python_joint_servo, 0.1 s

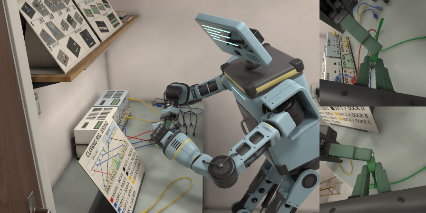R joints 69 42 -47 124 64 -73 55, 472 -95 125, 34 57 -75, 28 -82 -50, 14. L joints 79 21 -60 90 99 -56 -125, 499 -76 123, -8 -88 -47, -16 48 -86, 12. Torso joints 440. Base. Camera 698 1478 900, -12 -92 -37, -99 15 -5
right.servo_j([1.210, 0.737, -0.817, 2.168, 1.125, -1.279, 0.954])
right.gripper.move(0.014)
left.servo_j([1.385, 0.361, -1.052, 1.571, 1.724, -0.979, -2.175])
left.gripper.move(0.012)
torso.move(0.440)
base.move(0.000, 0.000, 0.000)

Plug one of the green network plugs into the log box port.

right.servo_j([1.210, 0.737, -0.817, 2.168, 1.126, -1.278, 0.953])
right.gripper.move(0.000)
left.gripper.move(0.028)
